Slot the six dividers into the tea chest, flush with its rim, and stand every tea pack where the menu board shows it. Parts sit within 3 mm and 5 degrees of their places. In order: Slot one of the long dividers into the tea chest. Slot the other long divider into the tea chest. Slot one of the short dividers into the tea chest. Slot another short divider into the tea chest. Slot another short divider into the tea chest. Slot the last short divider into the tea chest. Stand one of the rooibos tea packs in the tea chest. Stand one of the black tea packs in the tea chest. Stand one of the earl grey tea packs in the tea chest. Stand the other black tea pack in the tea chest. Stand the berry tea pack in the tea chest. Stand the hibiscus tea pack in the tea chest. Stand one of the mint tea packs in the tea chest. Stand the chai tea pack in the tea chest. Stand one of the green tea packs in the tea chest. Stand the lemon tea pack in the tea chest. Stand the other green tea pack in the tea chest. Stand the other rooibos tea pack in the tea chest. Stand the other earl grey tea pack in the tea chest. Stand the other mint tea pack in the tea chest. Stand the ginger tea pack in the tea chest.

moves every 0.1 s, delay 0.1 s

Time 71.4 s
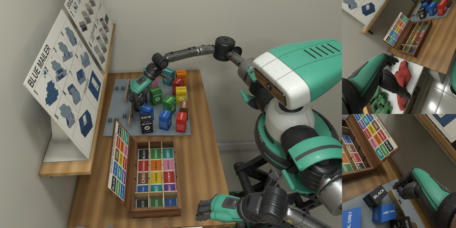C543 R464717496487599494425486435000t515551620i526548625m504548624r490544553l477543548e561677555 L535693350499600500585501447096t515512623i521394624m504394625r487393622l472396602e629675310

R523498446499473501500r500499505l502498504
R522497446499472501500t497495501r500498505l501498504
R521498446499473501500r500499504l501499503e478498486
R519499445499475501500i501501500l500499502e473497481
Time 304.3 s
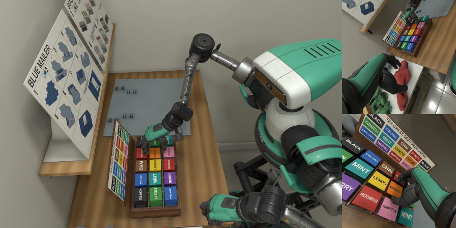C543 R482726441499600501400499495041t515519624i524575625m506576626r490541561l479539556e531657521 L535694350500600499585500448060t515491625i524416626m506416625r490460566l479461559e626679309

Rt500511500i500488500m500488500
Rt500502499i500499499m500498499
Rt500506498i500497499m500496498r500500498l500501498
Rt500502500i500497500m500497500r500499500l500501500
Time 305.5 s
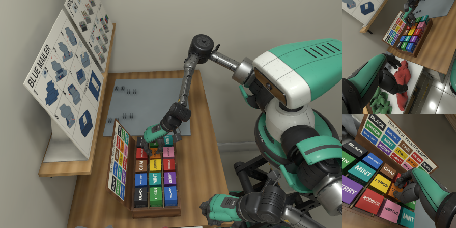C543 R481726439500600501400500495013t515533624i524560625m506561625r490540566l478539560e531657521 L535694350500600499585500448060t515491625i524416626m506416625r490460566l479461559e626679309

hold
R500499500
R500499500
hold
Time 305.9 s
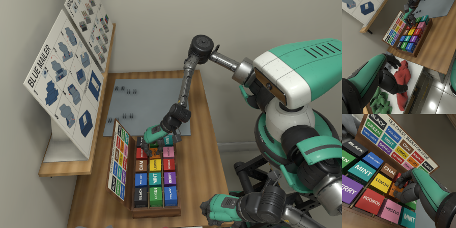C543 R481727439500600501400500495013t515533624i524560625m506561625r490540566l478539560e531657520 L535694350500600499585500448060t515491625i524416626m506416625r490460566l479461559e626679309

hold
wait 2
R501500501
R501500502
R501500503
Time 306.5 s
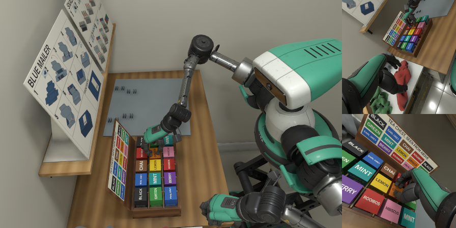C543 R482727440500600501400500495013t515533624i524560625m506561625r490540566l478539560e531657521 L535694350500600499585500448060t515491625i524416626m506416625r490460566l479461559e626679309

R501501504
R501501504t499500500
R500500504
R500500504t499499500
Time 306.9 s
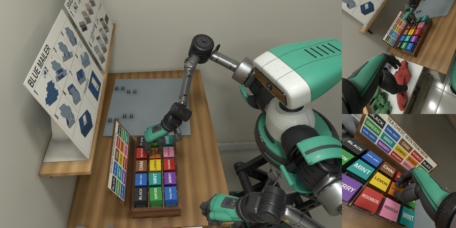C543 R482727441500600501400500495012t515533624i524560625m506561625r490540566l478539560e531658522 L535694350500600499585500448060t515491625i524416626m506416625r490460566l479461559e626679309

R501500504
R501500503
Rt499499501
hold
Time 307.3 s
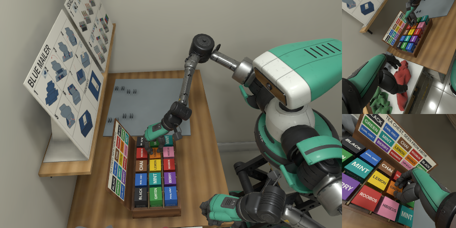C543 R482727442500600501400500495013t515533625i524560625m506561625r490540566l478539560e532658523 L535694350500600499585500448060t515491625i524416626m506416625r490460566l479461559e626679309

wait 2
R500501501
R500501502
R500500503t499499500
R500500503
R500500503t499499499
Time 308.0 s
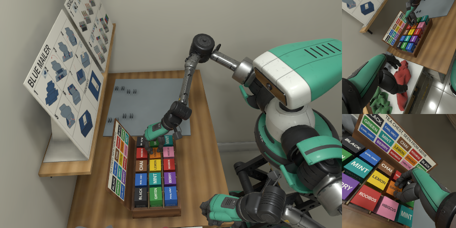C543 R482727443500600501400500495013t515533625i524560625m506561625r490540566l478539560e532658524 L535694350500600499585500448060t515491625i524416626m506416625r490460566l479461559e626679309

R500500503
R500500503
R500500503
R500500503t501500500
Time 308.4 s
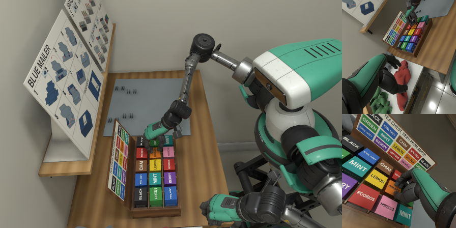C543 R482727444500600501400500495014t514532624i524560625m506561625r490540566l478539560e533658525 L535694350500600499585500448060t515491625i524416626m506416625r490460566l479461559e626679309

Rt501501500
Ri500501500
Rt500503499i500499499m500498499
Rt501507498i499496499m500496498r500500497l501500498
R500498500t501509498i499495499m500495498
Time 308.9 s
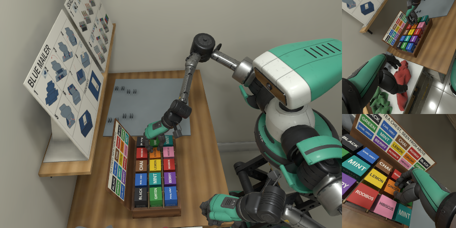C543 R482727445500600501400500495011t515534623i524560625m506560625r490540566l478539560e533658526 L535694350500600499585500448060t515491625i524416626m506416625r490460566l479461559e626679309

R500492500m500497499r500500497l501500497
R500485501t499494502i501504501m500503502r500500502l500500502
R501488501r500500502l500500502
Rt499493502r500500502
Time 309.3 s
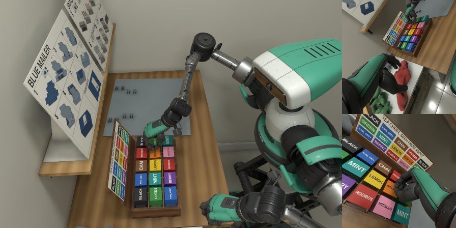C543 R482723445500600501400500495006t515537623i523558625m506559625r490540564l479539558e534657526 L535694350500600499585500448060t515491625i524416626m506416625r490460566l479461559e626679309

Rr500500501
R500499500t500498500i500501500m500502500
R501495503t500493500i500507500m500507500
R503489507t500488500i500512500m500512500
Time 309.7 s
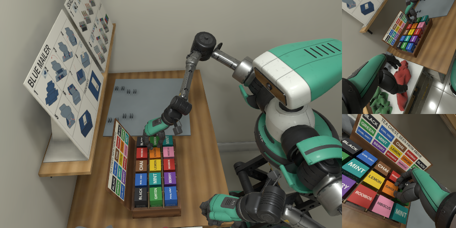C543 R482722445500600501400500495014t515532624i524561625m506561625r490540566l479539559e534657527 L535694350500600499585500448060t515491625i524416626m506416625r490460566l479461559e626679309

R505480513t500484500i500516500m500516500
R506472518t500483500i500517500m500517500
R508463523t500482500i500517500m500518500
R510458525e523490522
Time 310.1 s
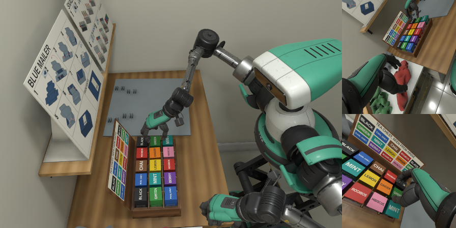C543 R484713451499600501400500495053t515513625i524581625m506581626r490540566l479539559e540655534 L535694350500600499585500448060t515491625i524416626m506416625r490460566l479461559e626679309

R509457526
R509459526
R507467522
R504475516
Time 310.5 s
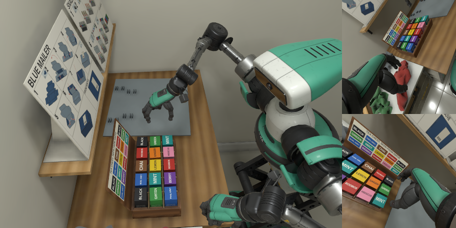C543 R488695462499600501400499495071t515504624i524589625m506590626r490540566l479539559e549653542 L535694350500600500585500448060t515491625i524416626m506416625r490460566l479461559e626679309

R502486510
R501495505
R501499502
hold
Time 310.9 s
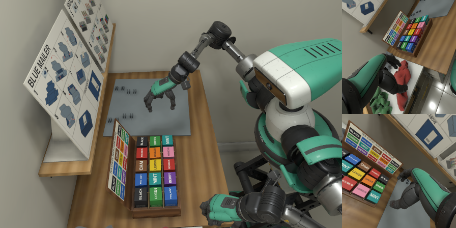C543 R489690466500600501400500495071t515503624i524589625m506590626r490540566l479539559e551654544 L535694350500600499585500448060t515491625i524416626m506416625r490460566l479461559e626679309

hold
hold
hold
hold
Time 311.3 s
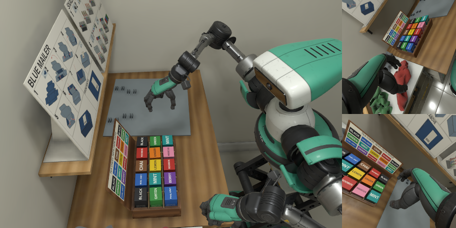C543 R489690466500600501400500495071t515503624i524589625m506590626r490540566l479539559e551654544 L535694350500600499585500448060t515491625i524416626m506416625r490460566l479461559e626679309

hold
hold
hold
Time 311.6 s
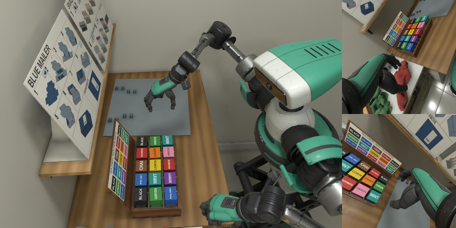C543 R489690466500600501400500495071t515503624i524589625m506590626r490540566l479539559e551654544 L535694350500600499585500448060t515491625i524416626m506416625r490460566l479461559e626679309

R500500500
done
